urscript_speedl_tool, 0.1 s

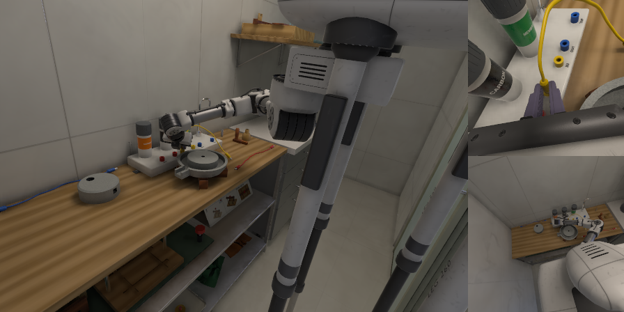R -190 449 1011, 5 69 73, 99 4 -10, 12. Base. Camera 1325, 4 43 90, 100 -10 0

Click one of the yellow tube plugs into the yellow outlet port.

speedl(in_tool([0.028, -0.001, -0.029, 0.00, 0.00, 0.00]), a=5)
rq_move(255)
set_base([0.000, 0.000, 0.00])
